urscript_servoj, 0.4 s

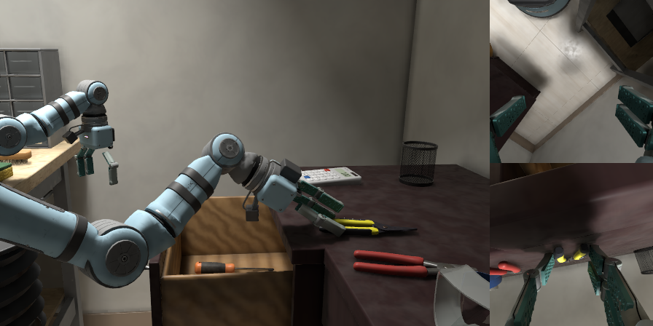R joints 46 15 77 -24 -76 47, 615 -446 262, 60 -61 -53, 78 61 18, 50. L joints 69 0 45 0 -115 0, 552 212 218, 0 0 -100, 0 100 0, 120. Torso joints 125. Camera -46 -790 554, 74 62 -25, 64 -77 1
servoj([0.8087, 0.2541, 1.3418, -0.4112, -1.3291, 0.8175]) # right
rq_move(148) # right
servoj([1.2118, -0.0001, 0.7934, -0.0004, -2.0071, -0.0009]) # left
rq_move(0) # left
set_torso([0.125])

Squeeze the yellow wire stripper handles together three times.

servoj([0.7847, 0.2323, 1.3756, -0.4514, -1.3566, 0.7949]) # right
rq_move(65) # right
servoj([1.2107, -0.0008, 0.7956, -0.0014, -2.0069, -0.0006]) # left
